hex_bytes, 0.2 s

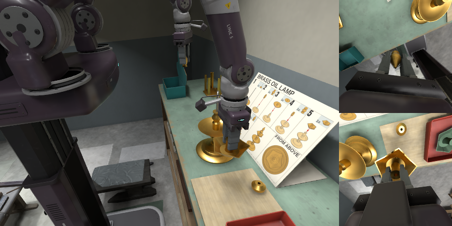R 155 361 440, 1 100 0, 14 0 -99, 25. L 52 201 840, 1 100 0, -46 0 -89, 29. Base. Camera 553, -4 49 87, 100 8 0

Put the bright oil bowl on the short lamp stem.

8246FB605800800800D757FF7FC802800800800FFF800800800
